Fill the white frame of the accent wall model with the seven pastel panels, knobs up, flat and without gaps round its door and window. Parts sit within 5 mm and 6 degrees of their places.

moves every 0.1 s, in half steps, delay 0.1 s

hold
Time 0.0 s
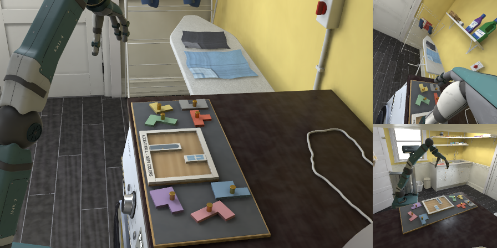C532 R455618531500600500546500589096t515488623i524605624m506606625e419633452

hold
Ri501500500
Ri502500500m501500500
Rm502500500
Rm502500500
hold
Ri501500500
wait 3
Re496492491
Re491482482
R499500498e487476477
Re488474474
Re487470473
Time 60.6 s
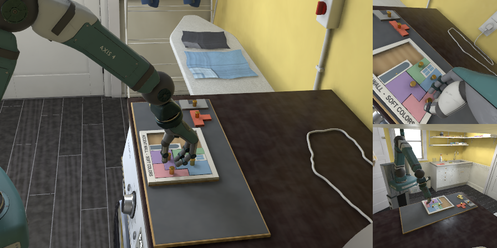C532 R500676488471596500592528528020t515529625i524564626m506564625e428565444

R490490579499486503500
R487498600499482503500
R484500618499480503500
R480502630501480502500
R477502640501480502500
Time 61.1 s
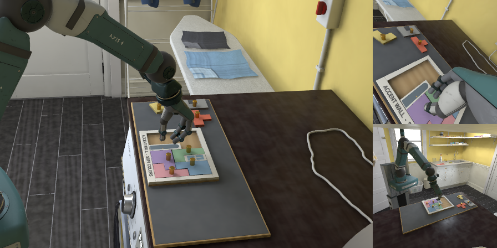C532 R497674513469595494585531542020t515529625i524564626m506564625e430568452

R476500645499480503500
R477500647499482503500
R477502644501484502500
R477502632501488502500
R480502619501490502500
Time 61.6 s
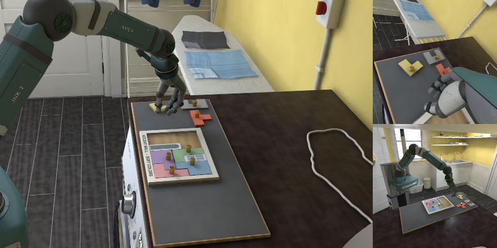C532 R491674550468594488576533556020t515529625i524564626m506564625e436580471

R484504599501492502500
R487508578501494502500
R491512552500496500500
R495514529
R499514513
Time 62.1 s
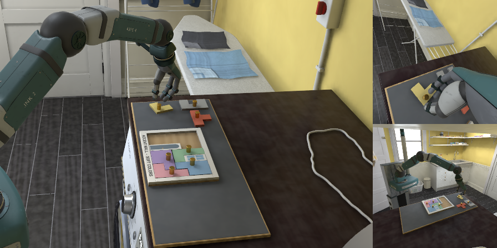C532 R488676570467593486572535560020t515529625i524564626m506564625e438595486

R499512503500500500500
hold
hold
hold
R500506500
R500514500
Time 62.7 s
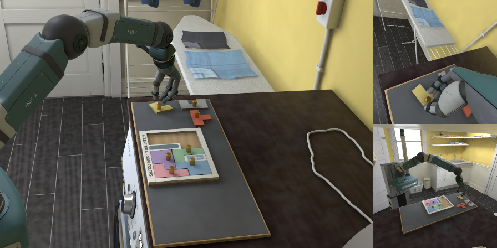C532 R488678571467593486572535560020t515529625i524564626m506564625e438597487

R500520500
R502524499t500507500i499493500m500495500
R502522499
R500516500t500507500i500493500m500495500
R500508500t500501499i500493499m500495499
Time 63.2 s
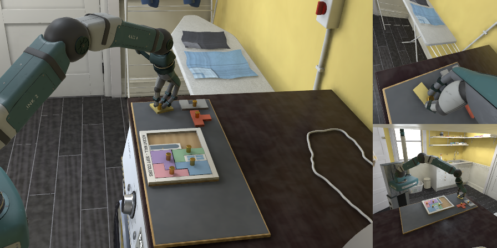C532 R488683571467593486572535560010t515534625i524559626m506560625e439599488

Rt500504498i500497499m500499499
Rt501509497i499497498m500498498
Rt501514496i499497498m500497498
Rt501510497i499498499m500497499
Rm500496499
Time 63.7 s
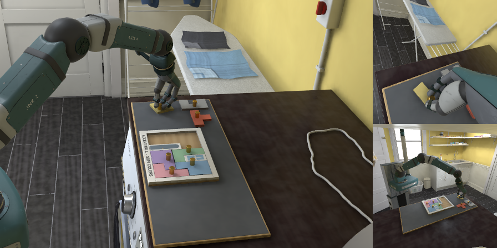C532 R488684571467593486572535560008t515535624i524556625m506559625e439599488

R500500500t500508498
R500494500500498500500
R498484497499494498500
R495476489497478495500t501507498
R491472479493460490500
R487478470490442485500
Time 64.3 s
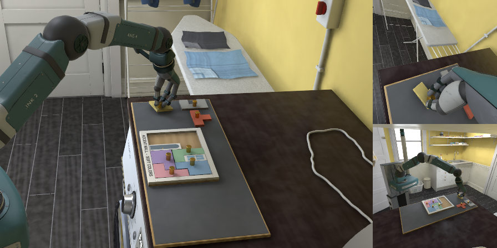C532 R488681570470594483568534565007t515536624i524557626m506559625e439597487

R482486462488430482500t501505499
R480494456487422480500
R480500456486420478500
R482506459488428482500
R487510466488442486500
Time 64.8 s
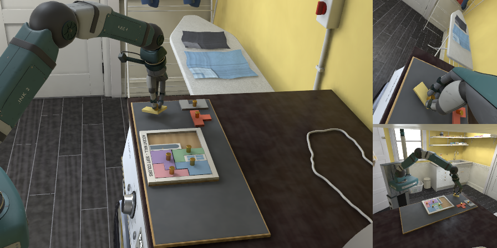C532 R485678559505593464522534591007t515536625i524557626m506559625e434587482

R492508477492462491500
R495508489497480495500
R499512496499492498500
R503516498
R505516497
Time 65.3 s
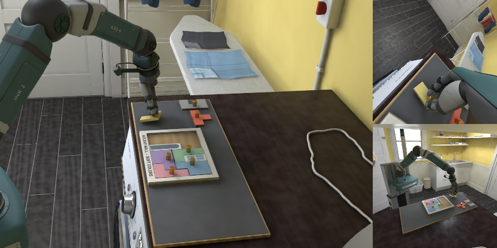C532 R483681554524590463496539592007t515536625i524557626m506559625e432584480

R505512497
R505510497
R505510497500500500500t501505498i500498499m500498499
Rt500502500i500499500m500499500
Rt500499500i500502500m500501500
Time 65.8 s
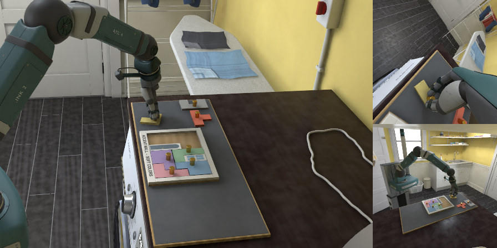C532 R484684553524590463496539592008t515535625i524556625m506558625e433585480

Rt500498500i500504500m500504500
R502500499t500496499i500506500m500506500
Rt500495499i500508500m500507500
Rt500497500i500509501m500503500
Ri500508501
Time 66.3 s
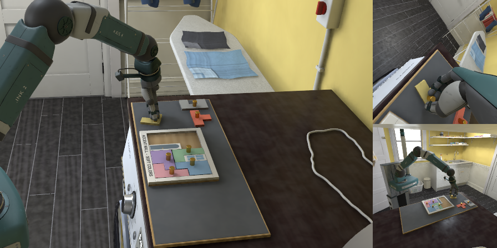C532 R485684553524590463496539592017t515530624i524560624m506564625e433585480

R500492500500502500500i500507502m500499500
R503484501501510502500i501507502
R506476501505532508500i501504501
R507472500507554514500i500498500
R509480499510570519500i500496499
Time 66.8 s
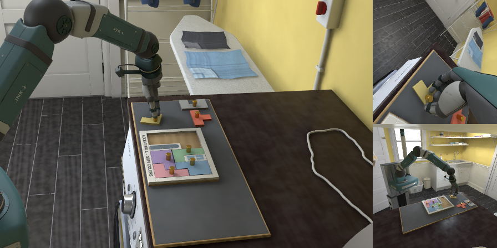C532 R485681553518591462505538593023t515529625i524569626m506564625e433585480

R512490500512578518500
R509498499511570517500
R506500498509552513500i500499500
R504500499504528507500
hold
